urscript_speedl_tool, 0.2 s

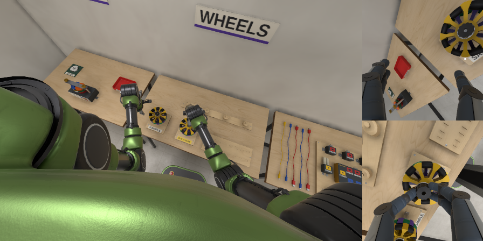R 61 876 387, 1 100 -6, 13 -6 -99, 22, tips 0 -20 145, 12 20 147, -12 19 147. L -263 814 492, -8 82 56, 12 57 -81, 126, tips 0 75 145, 12 -74 147, -12 -74 147. Base. Camera 1035, 0 91 41, 100 0 0

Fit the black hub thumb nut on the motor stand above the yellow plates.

speedl(in_tool([-0.001, 0.005, -0.003, 0.02, 0.01, 0.00]), a=5) # right
rq_move(239) # right
set_thumb([0.000, 0.000, 0.000]) # right
set_index([0.000, 0.000, 0.000]) # right
set_middle([0.000, 0.000, 0.000]) # right
speedl(in_tool([-0.001, 0.001, -0.001, 0.00, 0.00, 0.00]), a=5) # left
rq_move(0) # left
set_thumb([0.000, 0.000, 0.000]) # left
set_index([0.000, 0.000, 0.000]) # left
set_middle([0.000, 0.000, 0.000]) # left
set_base([-0.107, 0.000, -0.01])
